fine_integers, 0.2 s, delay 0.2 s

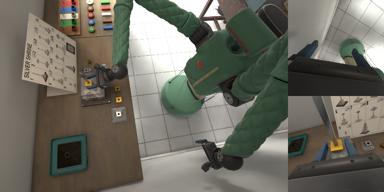R 896 -144 164, 86 -20 -47, -22 -97 0, 54. L 440 455 131, 0 0 -100, 0 -100 0, 110. Base. Camera 772 230 880, -19 -25 -95, -92 38 9
89613,-14378,16381,25781,-2912,15576,5364,43973,45489,13053,-31395,15,29,11000,0,0,0

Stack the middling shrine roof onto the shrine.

87657,-13792,17217,25771,-2904,15596,5364,43952,45492,13068,-31401,15,29,11000,0,-2,1
